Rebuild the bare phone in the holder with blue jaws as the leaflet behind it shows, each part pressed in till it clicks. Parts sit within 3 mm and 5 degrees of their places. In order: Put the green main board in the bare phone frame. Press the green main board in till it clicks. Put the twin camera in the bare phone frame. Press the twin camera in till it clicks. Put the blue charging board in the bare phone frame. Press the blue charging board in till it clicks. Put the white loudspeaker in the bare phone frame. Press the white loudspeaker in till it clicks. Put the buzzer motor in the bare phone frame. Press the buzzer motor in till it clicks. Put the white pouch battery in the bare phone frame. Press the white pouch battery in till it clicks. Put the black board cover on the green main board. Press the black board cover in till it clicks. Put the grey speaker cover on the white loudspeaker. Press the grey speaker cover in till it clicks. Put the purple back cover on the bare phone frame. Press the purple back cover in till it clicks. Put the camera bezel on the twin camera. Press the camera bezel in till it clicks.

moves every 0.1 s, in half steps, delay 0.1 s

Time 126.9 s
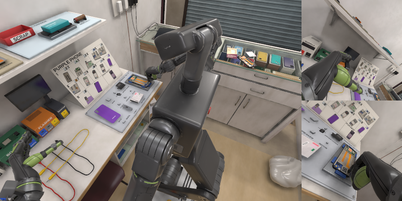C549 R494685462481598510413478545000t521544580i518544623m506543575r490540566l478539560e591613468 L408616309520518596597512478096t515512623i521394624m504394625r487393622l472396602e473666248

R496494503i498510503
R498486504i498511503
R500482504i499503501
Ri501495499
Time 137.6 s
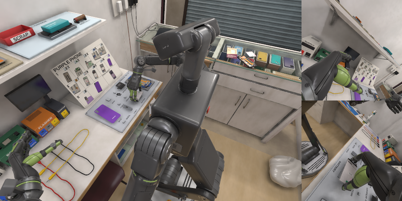C549 R475683425499600498461498408084t515497625i523596627m506595625r490541559l479540554e552648470 L407616310520518596597511478096t515512623i521394624m504394625r487393622l472396602e473666248

hold
hold
R504492513501516503500
R506488528503534504500
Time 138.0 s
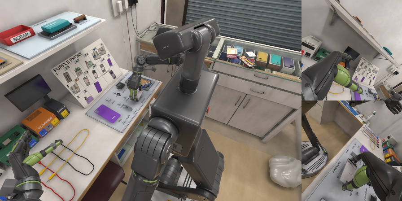C549 R475682425499600498461498408084t515497625i523596627m506595625r490541559l479540554e552647471 L407616310520518596597511478096t515512623i521394624m504394625r487393622l472396602e473666248

R509484540505548507500
R508484545507556508500
R508486551507560508500
R508488551508562506500
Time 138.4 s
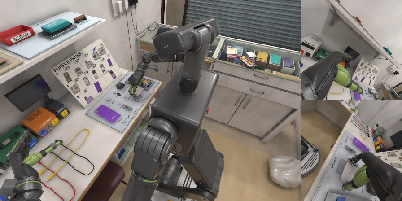C549 R475680432495600502433498426084t515497625i523596627m506595625r490541559l479540554e563642472 L407616310520518596597511478096t515512623i521394624m504394625r487393622l472396602e473666248

R508490551509564505500
R506492550509564505500
R506494550511564505500
R506496550512564504500
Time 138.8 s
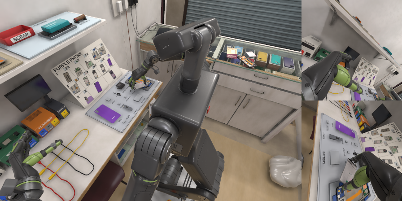C549 R477678444494599511407498464084t515497625i523596627m506595625r490541559l479540554e573635473 L407616310520518596597511478096t515512623i521394624m504394625r487393622l472396602e473666248

R506498550511564501500
R506500550509562500500
R504504549510560498500
R503506547511558497500
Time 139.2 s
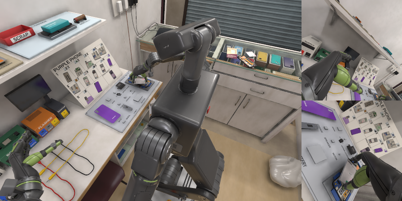C549 R478678455499598520401497510084t515497625i523596627m506595625r490541559l479540554e573637472 L407616310520518596597511478096t515512623i521394624m504394625r487393622l472396602e473666248

R504506536508548497500
R503504524505534498500
R503502513504518497500
Re490498502
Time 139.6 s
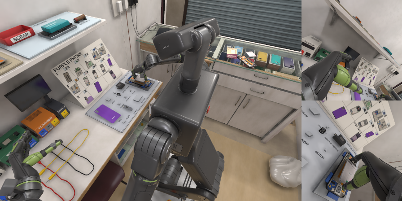C549 R478679463508597524410497544084t515497625i523596627m506595625r490541559l479540554e566643471 L407616310520518596597511478096t515512623i521394624m504394625r487393622l472396602e473666248

R502498501
hold
R503500499
R500510496504500497500
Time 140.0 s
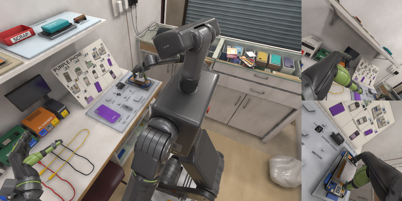C549 R478679464510597524411497546084t515497625i523596627m506595625r490541559l479540554e565643472 L407616310520518596597511478096t515512623i521394624m504394625r487393622l472396602e473666248

R497520492508500497500
R496522494506498496500
R499520497
hold
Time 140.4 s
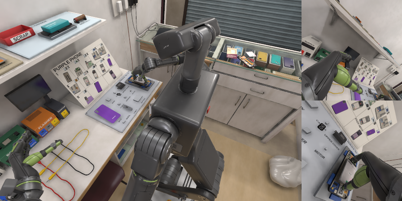C549 R478683463511595528411497546084t515497625i523596627m506595625r490541559l479540554e563646471 L407616310520518596597511478096t515512623i521394624m504394625r487393622l472396602e473666248

R503502499
hold
hold
Rt501503500
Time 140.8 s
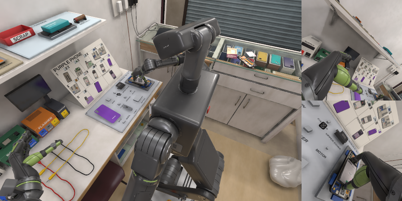C549 R478684463511595528411497545084t515497625i523596627m506595625r490541559l479540554e563646471 L407616310520518596597511478096t515512623i521394624m504394625r487393622l472396602e473666248

Rt500501500i500501500
Rt500499500m500501500
Rt500497500i500502500m500504500
R502500501
Rm500502500
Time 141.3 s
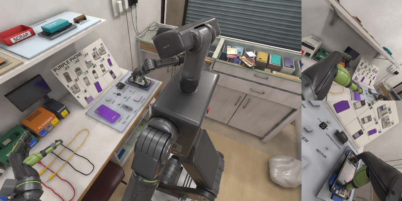C549 R478684463511595528411497545086t515496625i523597627m506597625r490541559l479540554e564646471 L407616310520518596597511478096t515512623i521394624m504394625r487393622l472396602e473666248

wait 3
Ri501502499
hold
R502494501i501503499
R502490501
R502486501
R502482501t500498500i500505499m500504500r500500502l500500502
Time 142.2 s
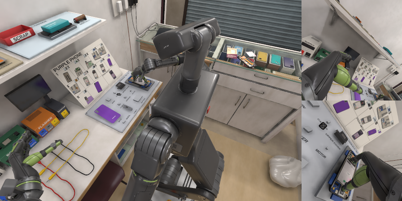C549 R478683463512595528411498545088t515494625i523596627m506599625r490541559l479540554e563646471 L407616310520518596597511478096t515512623i521394624m504394625r487393622l472396602e473666248

hold
Rt500498500i500505499
Ri500504499r500500502l500500502
R500498500t500498500m500501500
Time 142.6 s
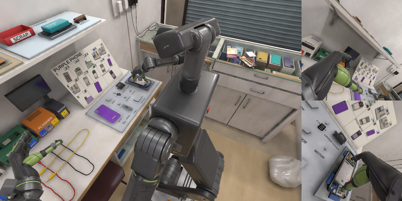C549 R478681463512595528411498545094t515492624i523600626m506602625r490541561l478540555e563645471 L407616310520518596597511478096t515512623i521394624m504394625r487393622l472396602e473666248

Rt500499500r500500502
Rt517505501i501508497m500504500r499500502l500499501
Rt546536497i502521490m500517497r500498517l501498506
R503498499t557566480i503535477m499535489r496523549l497505531
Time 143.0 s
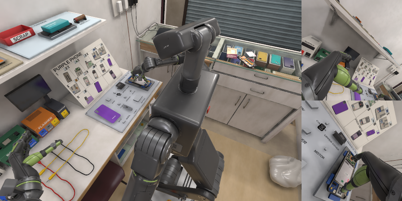C549 R478681463512595528411498545096t519492624i524604625m506604626r490541563l478540557e563645471 L407616310520518596597511478096t515512623i521394624m504394625r487393622l472396602e473666248

Rt537585460i502532476m499536484r491574550l487541546
Rt497578455i501519484m498530481r492603512l478577523
Rt481549470m499515488r497578484l485575495
Rt484521487i500503496m499505495r501525487l495535488
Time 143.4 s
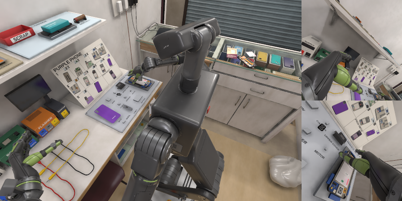C549 R478681463512595528411498545047t576580589i526639603m505646609r482610619l462578606e563645471 L407616310520518596597511478096t515512623i521394624m504394625r487393622l472396602e473666248

Rt492504500i497493507m500495504r501501499l499508493
Rt495488508i491463524m499452521r501475514l500495503
Rt489474512i491431526m500408503r504433511l506465513
Rt479461507i495423514m502409469r506409477l516430496
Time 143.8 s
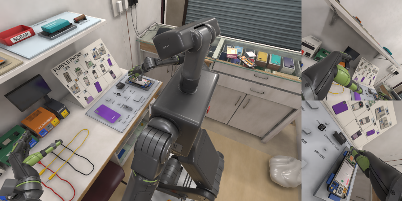C549 R478681463512595528411498545019t557598581i522628612m504636615r483632609l458615592e563645471 L407616310520518596597511478096t515512623i521394624m504394625r487393622l472396602e473666248

Rt469456495i499449501m503446453r506432452l517433466
Rt477470493r503473454l505462460
Rt485482497i500494499
Rt495494498i500497499m500500494r500500493l503500494
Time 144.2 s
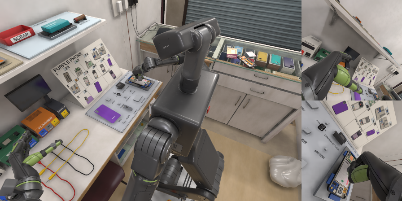C549 R478681463512595528411498545000t528551583i516554626m506544580r490540574l475538570e563645471 L407616310520518596597511478096t515512623i521394624m504394625r487393622l472396602e473666248

R502500501498500504500t497497498i501495499m500500496l501500495
R504502505494500512500t498498499r500500499
R508504506489500521500t499499499
R510504507486498527500
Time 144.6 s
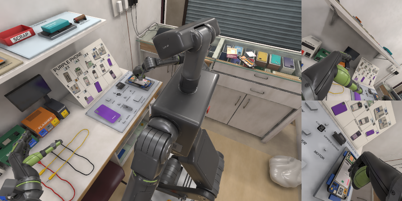C549 R478682463508596526411495545000t521544581i517548625m506544574r490540567l477539561e566644471 L407616310520518596597511478096t515512623i521394624m504394625r487393622l472396602e473666248

R512504508485498528500
R512504508483498529500
R508506506485498526500
R504508505492500516500
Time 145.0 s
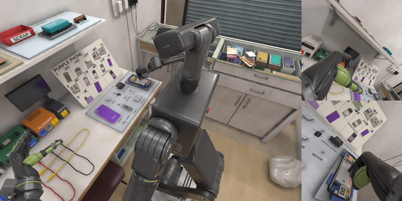C549 R479683464488598514413483546000t521544580i517548625m506543574r490540566l478538560e579635471 L407616310520518596597511478096t515512623i521394624m504394625r487393622l472396602e473666248

R502512501496500507500
R501514503
R501516503i500499500
R501522503
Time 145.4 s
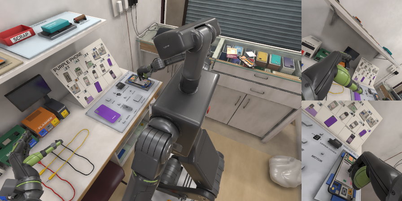C549 R479684465480597510414478546000t521544580i518547624m506543574r490540566l478538560e583631470 L407616310520518596597511478096t515512623i521394624m504394625r487393622l472396602e473666248

R503526504i499502501
R504528502i499502501
R504530502i499503501
Ri499504501
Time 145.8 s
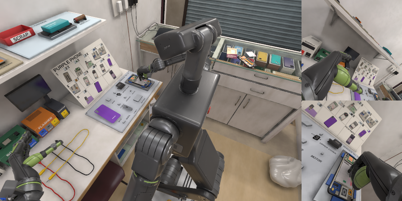C549 R479685465479597511414476546000t521544580i518545624m506543574r490540566l478538560e583632470 L408616309520518596597512478096t515512623i521394624m504394625r487393622l472396602e473666248

Ri499504501
R503530504
R503528504t500501500
R504518500i499505502
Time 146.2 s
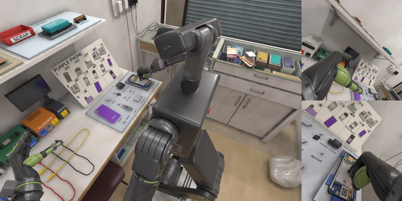C549 R479685465479597510414476546000t521543581i518544623m506543574r490540566l478538560e583632470 L408616309520518596597511478096t515512623i521394624m504394625r487393622l472396602e473666248

R505508498
R503498499i499506502
R503488499i499505502
R500480500
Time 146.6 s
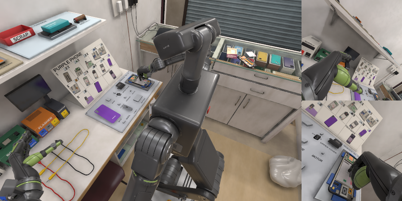C549 R479684464481598510414478546000t521544580i517550625m506543574r490540566l478538560e583631470 L407616310520518596597511478096t515512623i521394624m504394625r487393622l472396602e473666248

R500478500i500499500
R501486498i500498499
hold
Ri500499500
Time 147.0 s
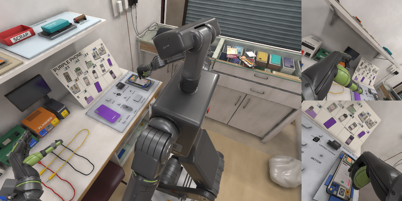C549 R479681464481598510414478546000t521544580i517548625m506543574r490540566l478538560e583630471 L407616310520518596597511478096t515512623i521394624m504394625r487393622l472396602e473666248

Ri500498500
Ri500499500
hold
hold
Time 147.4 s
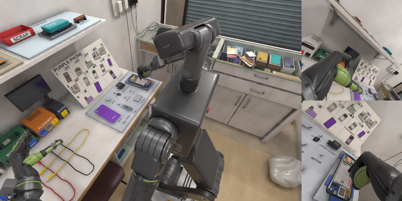C549 R479681464481598510414479546000t521544580i517547624m506543574r490540566l478538560e583630471 L407616310520518596597511478096t515512623i521394624m504394625r487393622l472396602e473666248

R500500500i500501500
hold
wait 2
Rt500501502i499505502m500500501
Rt499500515i498519505m499501512
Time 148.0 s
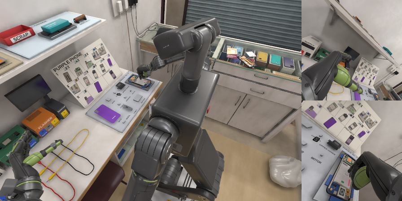C549 R479681464481598510414479546000t521544580i518546624m506543574r490540566l478538560e583630471 L407616310520518596597511478096t515512623i521394624m504394625r487393622l472396602e473666248

Rt497484537i500538505m499509532
Rt495455540i504548500m499538546l501500500
Rt495446525m501559536
Rt497462506i504523495m501544517
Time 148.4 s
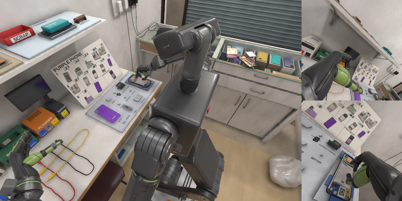C549 R479681464481598510414479546047t517516623i519590628m505566618r490540566l478538560e583630471 L407616310520518596597511478096t515512623i521394624m504394625r487393622l472396602e473666248

Rt499483498i504511497m501528502
Rl501501500
Rt500498499m500506499
hold
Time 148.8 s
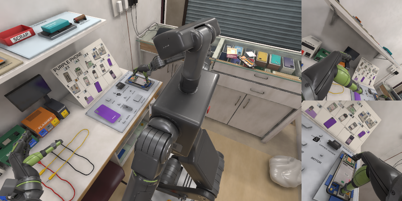C549 R479681464481598510414479546096t515489623i523606624m506605626r490540566l479539560e583630471 L407616310520518596597511478096t515512623i521394624m504394625r487393622l472396602e473666248

R490496497499500497500t500512501i500488501m500489499
R470490493498500495500t500510501m500488500
R446488488496502494500t500508501i500489500m500488500
R425488484494502490500t500505500m500495500
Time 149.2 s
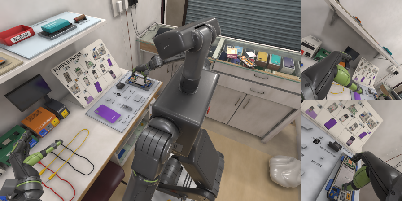C549 R475680464483598509414481546082t515498624i523595625m506595625r490540566l479539560e579634471 L407616310520518596597511478096t515512623i521394624m504394625r487393622l472396602e473666248

R413492480494500490500t500506500m500498500r500500499l500500499
R410496479494500490500t500501500l500499500
R413504478495502488500t500501500m500499500r499500500
R418508480494502490500t500499500r500500501
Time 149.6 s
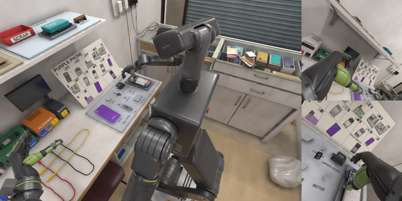C549 R456679459491600504413490548075t515502624i524592625m506592625r490540566l479539560e557650469 L407616310520518596597511478096t515512623i521394624m504394625r487393622l472396602e473666248

R432512483495502493500
R450512488498500495500l500501500e440506485
R470508493499500497500e463500492
hold
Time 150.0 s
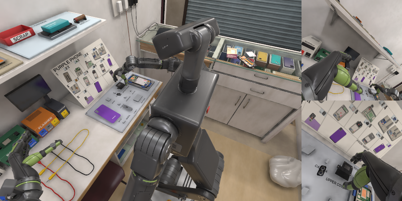C549 R442682456498600502413497549074t515502624i524592625m506591625r490540567l479539560e538654465 L407616310520518596597511478096t515512623i521394624m504394625r487393622l472396602e473666248

hold
hold
hold
hold
hold
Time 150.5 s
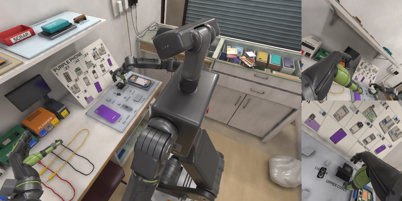C549 R442682456497600502413497549074t515502624i524592625m506591625r490540567l478539560e536654465 L407616310520518596597511478096t515512623i521394624m504394625r487393622l472396602e473666248

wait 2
R501512498
R497526496501498498500
R497530496
R500522500500500500500
